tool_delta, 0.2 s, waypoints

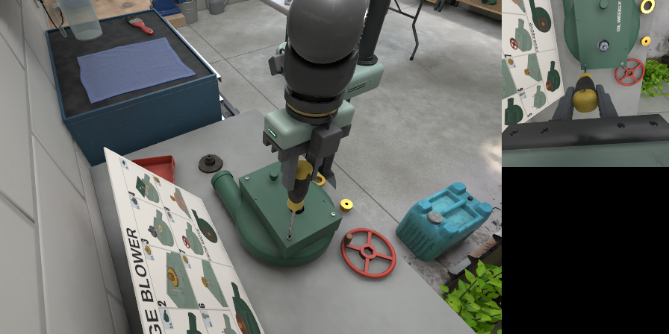R 70 338 286, -1 100 -5, 87 4 49, 32. Camera 629, -1 74 67, 100 2 0

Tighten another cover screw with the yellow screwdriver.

R500500496500500486468
